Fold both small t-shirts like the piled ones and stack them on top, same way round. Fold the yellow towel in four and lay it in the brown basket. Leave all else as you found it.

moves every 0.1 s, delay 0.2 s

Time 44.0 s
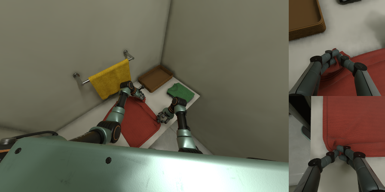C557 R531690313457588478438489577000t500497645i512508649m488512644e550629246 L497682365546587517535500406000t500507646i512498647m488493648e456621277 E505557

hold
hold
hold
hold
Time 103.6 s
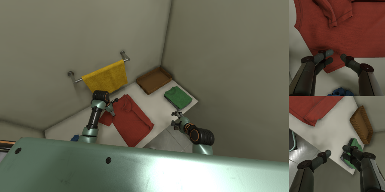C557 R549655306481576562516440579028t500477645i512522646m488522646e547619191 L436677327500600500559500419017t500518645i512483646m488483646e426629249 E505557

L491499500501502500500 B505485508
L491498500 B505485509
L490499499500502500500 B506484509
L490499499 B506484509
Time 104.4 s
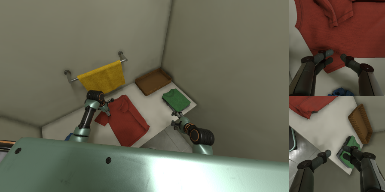C557 R549655305481576562516440579028t500477645i512522646m488522646e547619191 L429677328500600500555500416017t500518645i512483646m488483646e417627249 E505557

L490499500500502500500 B506483510
L490500501500502500500 B506483510
L489500501 B506482510
L490499500500502500500 B506482509
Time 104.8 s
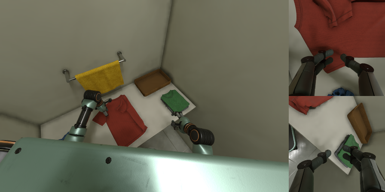C557 R549655306481576562516440579028t500477645i512522646m488522646e547619191 L424677328500600500552500415017t500518645i512483646m488483646e412626250 E505557

L489499500 B506482509
L490499500500502500500 B506483509
L489499500500502500500 B506483510
L489499500500502500500 B506482510
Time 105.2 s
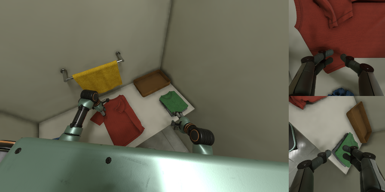C557 R549655306481576562516440579028t500477645i512522646m488522646e547619191 L419678328500600500550500414017t500518645i512483646m488483646e407624250 E505557

L490499501501502501500 B506483510
L490499501501502501500 B506482510
L490499501500502500500 B506482510
L490499500500502500500 B506482510
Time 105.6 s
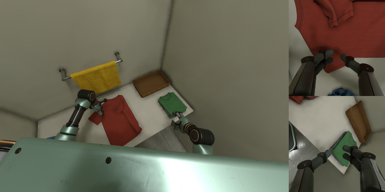C557 R549655306481576562516440579028t500477645i512522646m488522646e547619191 L415678329500600500548500412017t500518645i512483646m488483646e403622251 E505557

L490498501500502500500 B506483509
L490499501500502500500 B506484509
L489499501500502500500 B506483509
L490499501500502500500 B505483510
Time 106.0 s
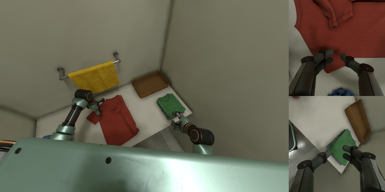C557 R549655306481576562516440579028t500477645i512522646m488522646e547619191 L411677330500600500545500411017t500518645i512483646m488483646e399620251 E505557

L491499501500502500500 B505484509
L491499501 B505484509
L491499501500501500500 B506484509
L491499502500502500500 B506484509
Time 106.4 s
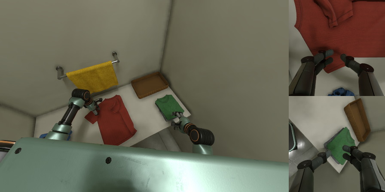C557 R549655306481576562516440579028t500477645i512522646m488522646e547619191 L407678330500600500543500410017t500518645i512483646m488483646e396618252 E505557

L492499501500502500500 B506484508
L491499501500502500500 B505485508
L491498501 B505485508
L492498501501502500500 B504486508
